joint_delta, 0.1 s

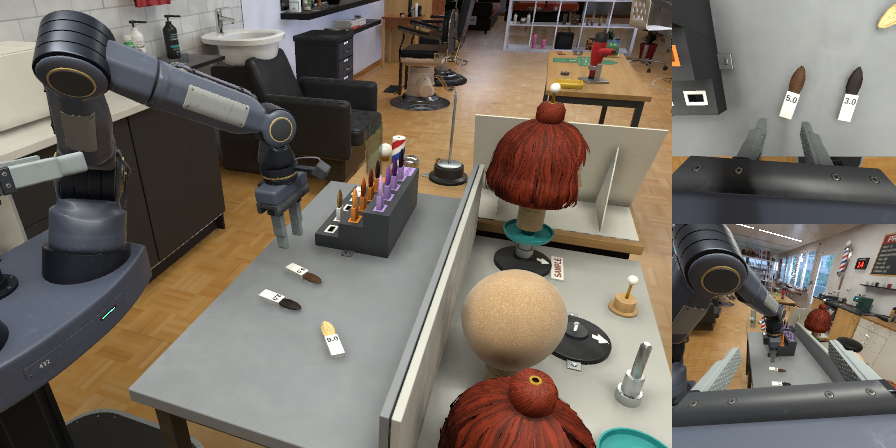R joints 40 -13 26 126 76 78 47, 343 -89 358, 30 95 -7, 93 -27 24, 110. L joints -48 56 -88 107 48 59 121, 441 290 80, 7 3 -100, -11 -99 -4, 42. Torso joints 467. Base. Camera 836 -460 559, -32 82 -48, 93 36 -2

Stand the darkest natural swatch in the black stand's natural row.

R500500500500500501500500 L502563525424455603587500 B500500500
